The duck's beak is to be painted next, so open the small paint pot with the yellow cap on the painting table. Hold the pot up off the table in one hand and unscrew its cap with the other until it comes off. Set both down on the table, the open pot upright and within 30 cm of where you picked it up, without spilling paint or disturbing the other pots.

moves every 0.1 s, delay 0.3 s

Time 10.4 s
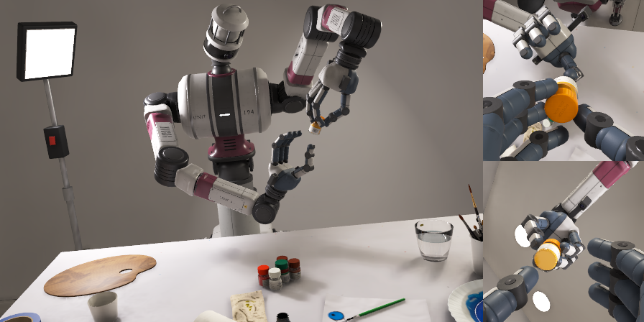C513 R533564554546415474439448560044t500468645i523530646m500530646r477530646e438580593 L545547543458587525591540511019t500517644i523486646m500480646r477499644e561486607

Li500508497
R500500500 Lt500492497
hold
hold
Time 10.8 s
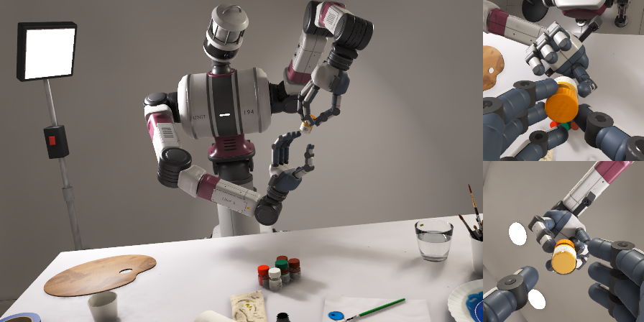C513 R533564555543414474437451560044t500468645i523530646m500530646r477530646e440581594 L541547546457586526590543506020t500518645i523486647m500480646r477498644e562483610

R503494499502496498500t500504500i500496500m500496500r500496500
R507488497504492496500t500505500i500495500m500495500r500495500
R509484496505489495500t500501500i500500501m500500501r500500501
R508483495505489494500t500504500i500498500m500498500r500498500
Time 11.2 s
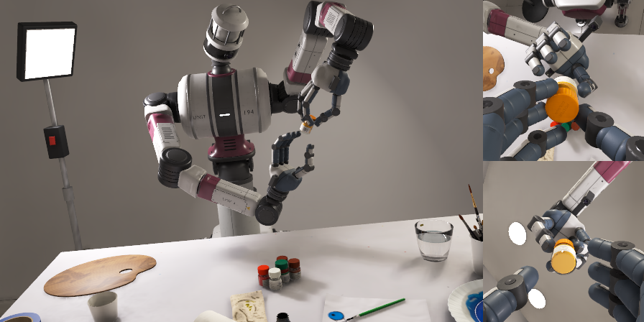C513 R533564555543413474437451560044t500468645i523530646m500530646r477530646e440581594 L541547546457586526590544506020t500518645i523486647m500480646r477497645e562483610

R506485496504492496500i500497500m500497500r500497500
R505489497t500505501i500494500m500494500r500494500
R503494498t500504500i500495500m500495500r500495500
Rt500505500i500495500m500495500r500495500
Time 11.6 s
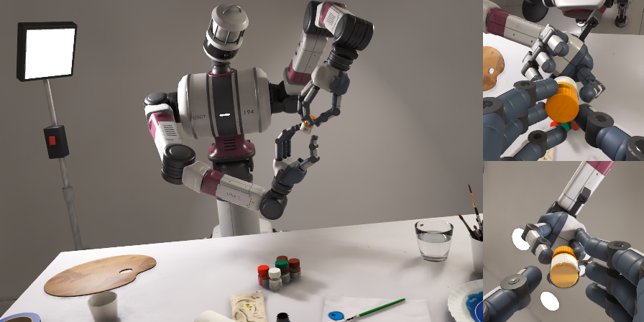C513 R536558554540412474426452547038t500472645i523527647m500527647r477527647e444579594 L541547546457586526590544506020t500518645i523486647m500480646r477497645e562483610

Rt500506500i500494500m500494500r500494500
Ri500495500m500495500r500495500
Rt500505500i500494500m500498500r500494500
Rt500500499i500494500m500500499r500494500
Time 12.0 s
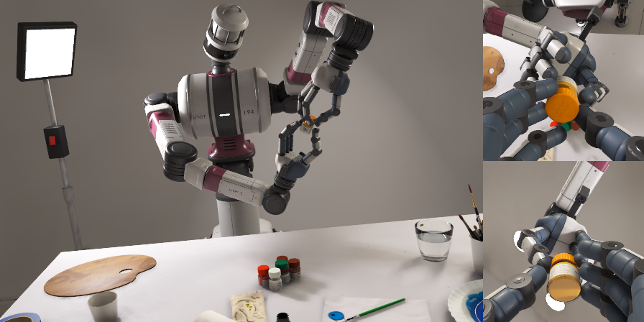C513 R538555553540412474424452544027t500476645i523521647m500521647r477521647e445577593 L541547546457586526590544506020t500518645i523486647m500480646r477497645e562483610

Ri500494500r500499500
Rt500499499i500494499
Ri500494500r500500499
Ri500495500
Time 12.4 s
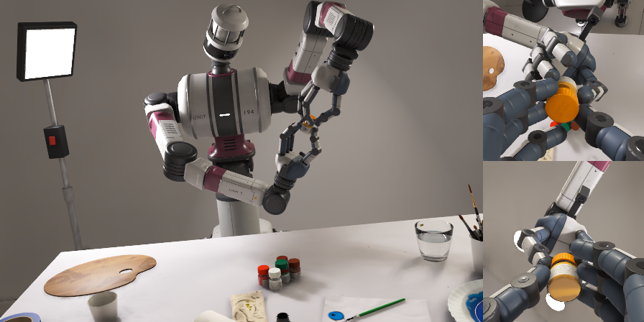C513 R538555553540412474424452544023t500479645i523514647m500520647r477516647e445577593 L541547546457586526590544506020t500518645i523486647m500480646r477497645e562483610

Ri500495500
Rt500504499i500499499m500498500r500496499
Rt500509497i500498498m500495499r500494498
Rt500507498m500496499r500495499
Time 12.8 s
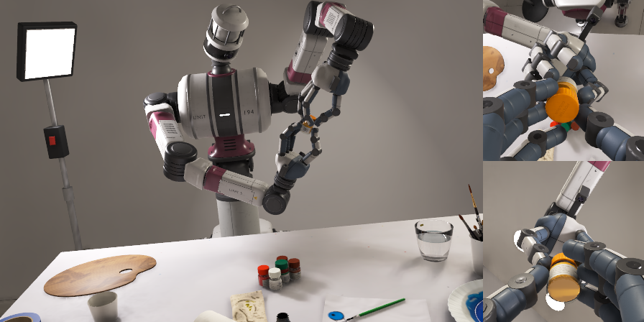C513 R538555553540412474424452544024t500478645i523508647m500520646r477516647e445577593 L541547546457586526590544506020t500518645i523486647m500480646r477497645e562483610

Rt500508497m500495498r500494498 Lt500489496i500509497m500508497r500501499
Rt500514495i500496498m500492497r500491497 Lt500482492i500513495m500512496r500505497
Rt500521491i500492497m500488496r500487495 Lt500480491i500514494m500513495r500506497
Ri500493497 Lt500479491i500515494r500505498
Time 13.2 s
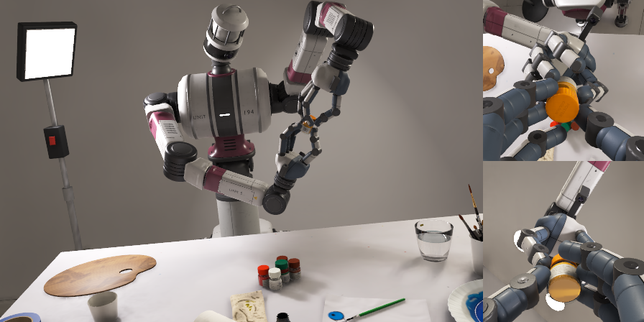C513 R538555553540412474424452544021t500480644i523505645m500519647r477515647e445577593 L541547546457586526590544506020t500518645i523486647m500480646r477497645e562483610

Rt500520491i500495497m500486495r500485494 Lt500479490i500516494m500515495r500504499
Rt500522490i500496498m500484495r500483494 L500499500502496498500t500476488i500518492m500516494r500504498
Rt500525487i500495498m500483493r500482492 L501500500504492497500t500473486i500520491m500518493r500504498
Rt500524488i500497499m500483494r500482493 L501500500507487496500t500472485m500519493r500504498
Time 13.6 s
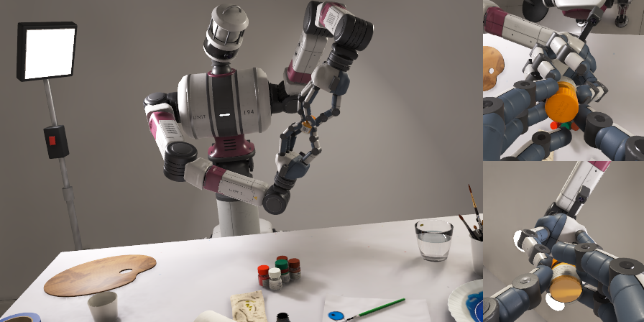C513 R538555553540412474424452544019t500482644i523499643m500519646r477515647e445577593 L541547547456586526590544506018t500517644i523486647m500480646r477502642e562483610

Rt500520490i500500501m500484494r500483493 L501500500509483495500i500521491
Rt500521490i500501501 L501500501509482494500r500501499
R500500501500500500500t500524488i500499499m500482493r500481492 L501499501509481494500
R500500501t500526486i500497498m500481492r500479491 L502499501509481494500
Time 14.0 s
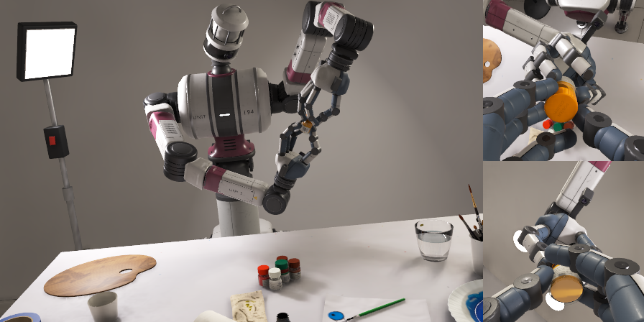C513 R538555553540412474424452544018t500483643i523494640m500519646r477515647e445577593 L541547547457586527590540519018t500516644i523486647m500480646r477507640e561483609

Rm500482493 L502500501510481494500
L501500501510481493500
Rm500483494 L501500501510481493500t500474486m500522492
L501499502509481494500
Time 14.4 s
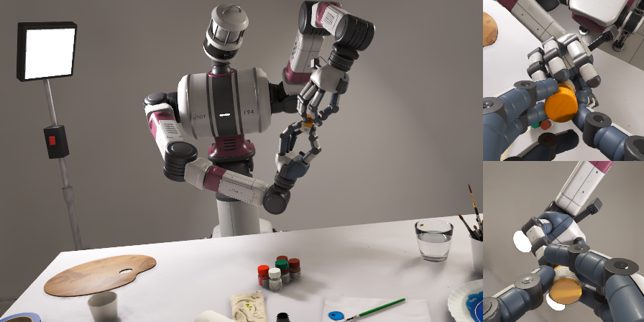C513 R538555553540412474423453543015t500484643i523493640m500517646r477516647e445577594 L542547547456586526582527550018t500515644i523486647m500479646r477508639e557482609

Rm500485494r500477490 L502499502509481494500
L502499501510481494500i500517492m500524491
L501500501510482494500e488500498
L501500501506488496500
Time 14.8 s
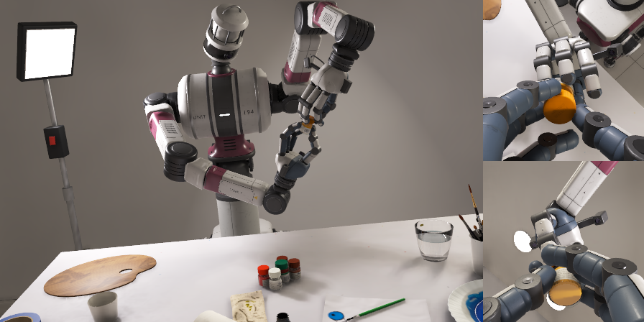C513 R538555553540412474423453543013t500485643i523492639m500516646r477516647e445577594 L542547548456586526569513571020t500515644i523489646m500478647r477508639e555481609

Rt500523488r500476489 Li500511494m500527489
hold
hold
Rt500518492m500489496r500481492
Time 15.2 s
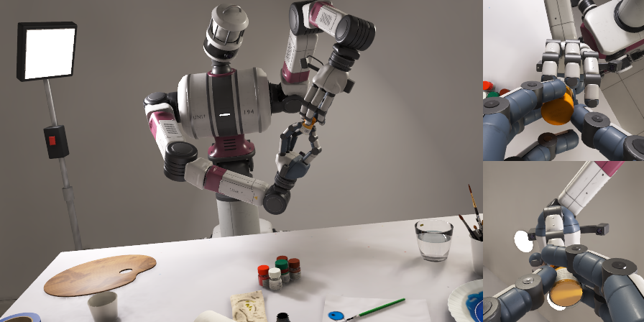C513 R538555553540412474423452543013t500485643i523492639m500515646r477517647e445577594 L542547548456586526551500586020t500514644i523493645m500476647r477508639e551481609

Rt500506498m500496499r500493498
Rt500499500i500501500m500501500r500501500
Rt500498500i500502500m500502500r500502500
Rt500497500i500504501m500503500r500503500 Lt500476487i500511495m500529488
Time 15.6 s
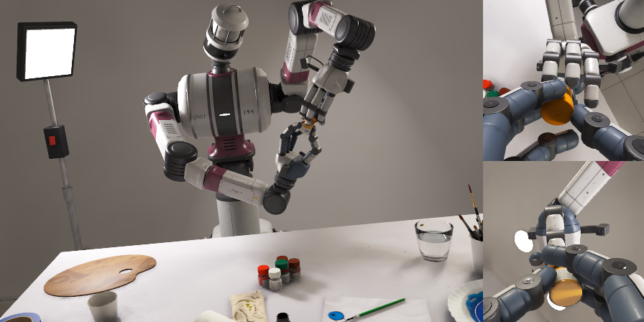C513 R538555553540412473424452543013t500485643i523492639m500515646r477517647e445577594 L542547548456586526551500586020t500514644i523493645m500476647r477508639e551481609

Rt500496500i500505501m500505500r500503500
Rt500485501i500522505m500512501r500511499
Rt500481501i500530506
Rm500508500
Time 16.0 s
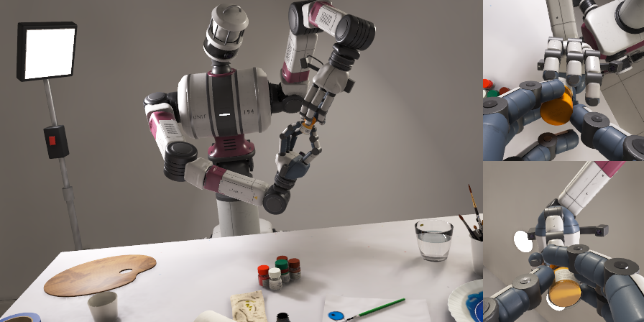C513 R538555553540412474424452544017t500482643i523494639m500517646r477520648e445577594 L542547548456586526550500586020t500514643i523491645m500475647r477508639e551481609

R500500500t500495501i500518503
Rt500501501i500510501r500501500
Rm500501500
Ri500503500
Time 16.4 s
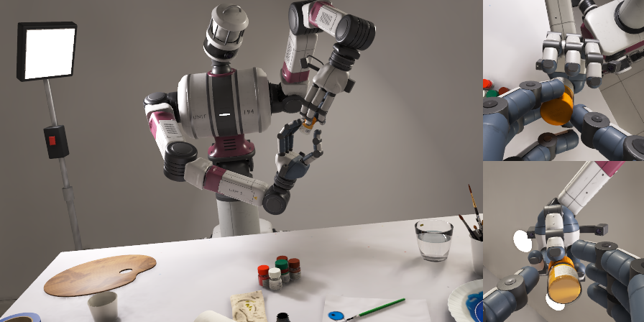C513 R538555553540412474424452544044t500467644i523519645m500528647r477529647e445577594 L543547548456586526550499586020t500514643i523491645m500476647r477508639e551481609

hold
Rt500501500 Lt500477488m500529487
hold
R500501500
R498505502
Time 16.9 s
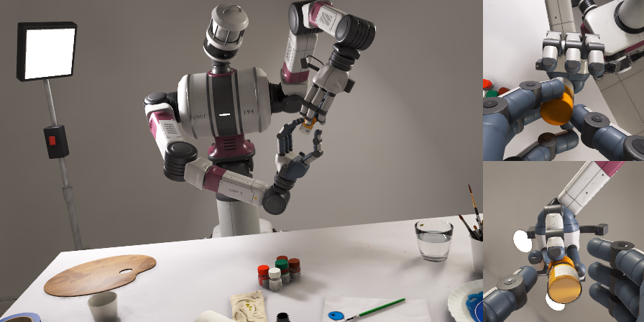C513 R538555553540412474424452544045t500468645i523529646m500530646r477530647e445577594 L543547548456586526551499586020t500514643i523491645m500476647r477508639e551481609

R496509503e496508502
R497507502
hold
hold
